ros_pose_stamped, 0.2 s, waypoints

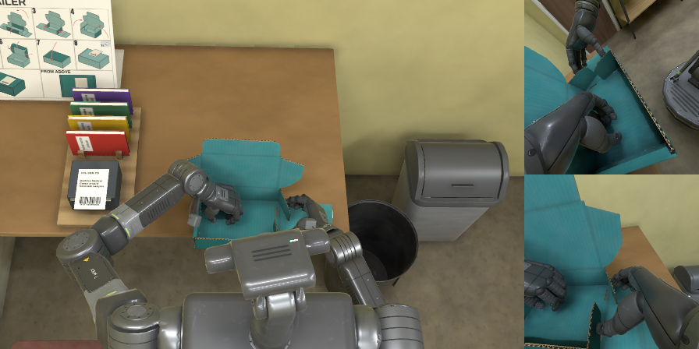R 434 -83 849, 19 68 -71, 97 -26 1, 79, tips 13 0 124, 21 94 126, 4 94 125, -12 95 122, -28 96 107. L 443 85 820, -1 12 -99, -4 99 12, 23, tips 15 -28 125, 21 -66 125, 5 -66 126, -12 -67 122, -27 -68 110. Base. Camera -318 75 2420, 49 -5 -87, -2 -100 5
right_pose: {position: {x: 0.4335, y: -0.0827, z: 0.8489}, orientation: {x: -0.732, y: -0.564, z: -0.306, w: 0.230}}
right_gripper: {position: 0.0789}
right_thumb: {thumb_x: 0.0129, thumb_y: 0.0002, thumb_z: 0.1244}
right_index: {index_x: 0.0211, index_y: 0.0942, index_z: 0.1255}
right_middle: {middle_x: 0.0039, middle_y: 0.0940, middle_z: 0.1251}
right_ring: {ring_x: -0.0124, ring_y: 0.0951, ring_z: 0.1218}
right_little: {little_x: -0.0276, little_y: 0.0956, little_z: 0.1067}
left_pose: {position: {x: 0.4428, y: 0.0850, z: 0.8197}, orientation: {x: 0.021, y: -0.998, z: -0.060, w: 0.002}}
left_gripper: {position: 0.0233}
left_thumb: {thumb_x: 0.0151, thumb_y: -0.0278, thumb_z: 0.1246}
left_index: {index_x: 0.0211, index_y: -0.0662, index_z: 0.1253}
left_middle: {middle_x: 0.0047, middle_y: -0.0661, middle_z: 0.1256}
left_ring: {ring_x: -0.0125, ring_y: -0.0665, ring_z: 0.1217}
left_little: {little_x: -0.0275, little_y: -0.0683, little_z: 0.1096}
base: {forward: 0.0000, left: 0.0000, turn_left: 0.000}

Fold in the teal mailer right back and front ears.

right_pose: {position: {x: 0.4323, y: -0.0275, z: 0.8479}, orientation: {x: -0.668, y: -0.638, z: -0.277, w: 0.265}}
right_gripper: {position: 0.0800}
right_thumb: {thumb_x: 0.0170, thumb_y: -0.0005, thumb_z: 0.1243}
right_index: {index_x: 0.0212, index_y: 0.0941, index_z: 0.1256}
right_middle: {middle_x: 0.0039, middle_y: 0.0941, middle_z: 0.1251}
right_ring: {ring_x: -0.0125, ring_y: 0.0953, ring_z: 0.1218}
right_little: {little_x: -0.0278, little_y: 0.0961, little_z: 0.1071}
left_pose: {position: {x: 0.4417, y: 0.0861, z: 0.8105}, orientation: {x: 0.023, y: -0.997, z: -0.068, w: 0.002}}
left_gripper: {position: 0.0326}
left_thumb: {thumb_x: 0.0152, thumb_y: -0.0285, thumb_z: 0.1241}
left_index: {index_x: 0.0215, index_y: -0.0832, index_z: 0.1273}
left_middle: {middle_x: 0.0037, middle_y: -0.0660, middle_z: 0.1255}
left_ring: {ring_x: -0.0125, ring_y: -0.0664, ring_z: 0.1217}
left_little: {little_x: -0.0275, little_y: -0.0685, little_z: 0.1096}
base: {forward: 0.0003, left: 0.0007, turn_left: 0.000}
